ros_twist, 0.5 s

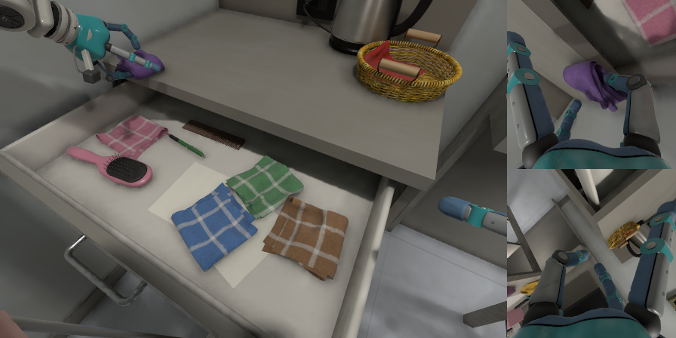R 345 -130 238, 77 18 -61, 59 15 79, 16, tips 0 -15 123, 96 0 109, 0 15 123, -96 0 108. L 459 555 165, 72 -1 -70, -70 0 -72, 51, tips 0 32 123, 96 0 109, 0 -32 123, -96 0 109. Base. Head 31 49. Camera 143 41 408, 56 34 -75, 52 -85 0

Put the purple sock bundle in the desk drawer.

right_twist: {linear: {x: 0.000, y: 0.000, z: 0.000}, angular: {x: 0.00, y: 0.00, z: 0.00}}
right_gripper: {position: 0.016}
right_thumb: {thumb_x: 0.000, thumb_y: 0.000, thumb_z: 0.000}
right_index: {index_x: 0.000, index_y: 0.000, index_z: 0.000}
right_middle: {middle_x: 0.000, middle_y: 0.000, middle_z: 0.000}
right_ring: {ring_x: 0.000, ring_y: 0.000, ring_z: 0.000}
left_twist: {linear: {x: 0.000, y: -0.001, z: -0.033}, angular: {x: 0.01, y: -0.01, z: 0.00}}
left_gripper: {position: 0.051}
left_thumb: {thumb_x: 0.000, thumb_y: 0.000, thumb_z: 0.000}
left_index: {index_x: 0.000, index_y: 0.000, index_z: 0.000}
left_middle: {middle_x: 0.000, middle_y: 0.000, middle_z: 0.000}
left_ring: {ring_x: 0.000, ring_y: 0.000, ring_z: 0.000}
cmd_vel: {linear: {x: 0.000, y: 0.000}, angular: {z: 0.000}}
head: {pan: 0.00, tilt: 0.00}
